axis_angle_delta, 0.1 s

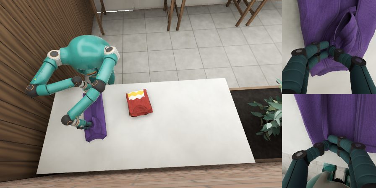R 316 39 828, -3 28 -96, 7 -96 -28, 0, tips 0 -6 144, 12 7 146, -12 7 146. L 621 22 838, -3 25 -97, -17 95 26, 0, tips 0 6 144, 12 -8 145, -12 -7 146. Base. Camera 899 471 1963, -43 -2 -90, 4 100 -4

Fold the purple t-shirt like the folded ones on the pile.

right position: 0.1 -0.1 0.0; gripper: 1.5; thumb: 0.0 -1.0 0.2; index: 0.0 0.9 0.1; middle: 0.0 0.8 0.1
left position: 0.1 0.0 0.0; rotation: -0.91 0.41 0.00 0.5; gripper: 1.6; thumb: 0.0 1.1 0.2; index: 0.0 -0.8 0.1; middle: 0.0 -0.9 0.1
base: 0.0 0.0 0.0
